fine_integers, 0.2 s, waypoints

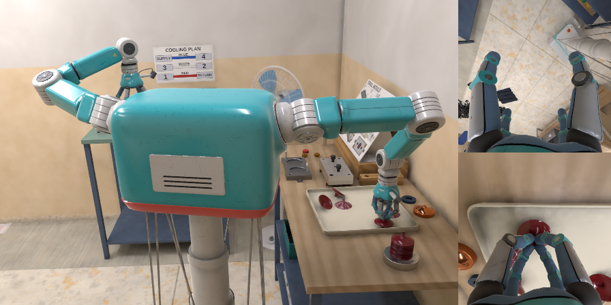R 309 -547 35, 0 -1 -100, 51 86 -1, 6, tips 0 -10 122, 9 0 121, 0 9 121, -10 0 121. L 368 355 397, 0 0 -100, 0 -100 0, 126, tips 0 73 123, 73 0 123, 0 -73 123, -73 0 123. Base. Camera -1036 -324 796, 91 21 -37, 21 -98 -5
30887,-54709,3535,-8295,-30283,112,614,0,-1007,12245,922,0,12092,0,947,12098,-1035,0,12121,36821,35523,39746,-31409,0,26,12610,0,7272,12312,7278,0,12309,0,-7277,12310,-7278,0,12309,0,0,0

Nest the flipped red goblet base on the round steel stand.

30150,-54742,7411,-7764,-30417,115,0,0,-649,12072,490,0,11886,0,605,11934,-642,0,11941,36779,35584,39758,-31416,0,9,12610,0,7273,12312,7281,0,12308,0,-7277,12309,-7280,0,12308,0,-3,3
